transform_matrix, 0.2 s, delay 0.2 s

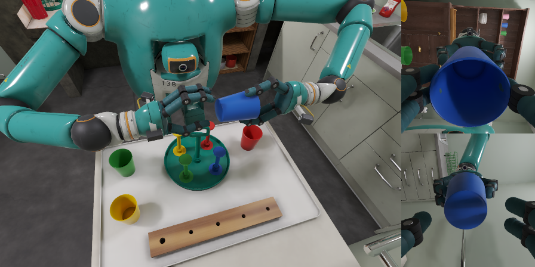R 400 -4 312, -1 100 1, 1 -1 100, 74, tips 0 -46 146, 12 45 147, -12 45 147. L 405 98 307, 0 -100 0, -1 0 100, 58, tips 0 40 146, 12 -35 147, -12 -35 147. Base. Camera 683 -112 628, -57 20 -80, 28 96 4
right matrix: -1.000 0.009 -0.007 0.400 -0.007 -0.009 1.000 -0.004 0.009 1.000 0.009 0.312; gripper: 0.074; thumb: 0.000 -0.046 0.146; index: 0.012 0.045 0.147; middle: -0.012 0.045 0.147
left matrix: 1.000 -0.005 0.003 0.405 0.003 0.002 -1.000 0.098 0.005 1.000 0.002 0.307; gripper: 0.058; thumb: 0.000 0.040 0.146; index: 0.012 -0.035 0.147; middle: -0.012 -0.035 0.147
base: 0.000 0.000 0.000

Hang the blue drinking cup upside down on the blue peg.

right matrix: -1.000 0.009 -0.007 0.403 -0.008 -0.007 1.000 0.007 0.009 1.000 0.007 0.309; gripper: 0.066; thumb: 0.000 -0.042 0.146; index: 0.012 0.040 0.147; middle: -0.012 0.040 0.147
left matrix: 1.000 -0.004 0.003 0.406 0.003 0.000 -1.000 0.098 0.004 1.000 0.000 0.306; gripper: 0.044; thumb: 0.000 0.030 0.144; index: 0.012 -0.027 0.146; middle: -0.012 -0.026 0.146
